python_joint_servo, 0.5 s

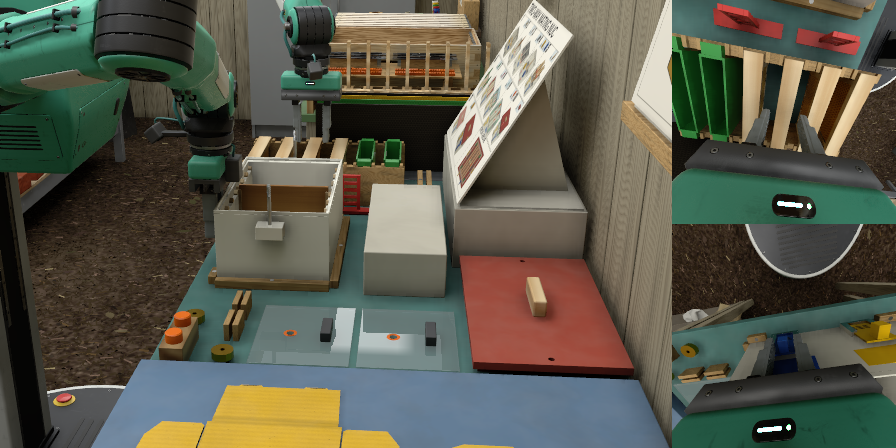R joints 109 40 -122 139 -94 67 -84, 360 -156 847, -1 -1 -100, 0 100 -1, 28. L joints 115 47 -122 123 -82 71 -21, 476 212 894, 0 0 -100, -100 0 0, 42. Torso joints 551. Base. Camera 649 -1402 1344, -7 93 -36, 100 8 0
right.servo_j([1.904, 0.697, -2.121, 2.426, -1.645, 1.172, -1.468])
right.gripper.move(0.028)
left.servo_j([2.015, 0.826, -2.123, 2.145, -1.434, 1.234, -0.361])
left.gripper.move(0.042)
torso.move(0.551)
base.move(0.000, 0.000, 0.000)

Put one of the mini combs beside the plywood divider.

right.servo_j([1.905, 0.702, -2.121, 2.428, -1.647, 1.170, -1.470])
left.servo_j([1.970, 0.821, -2.140, 2.144, -1.488, 1.201, -0.343])
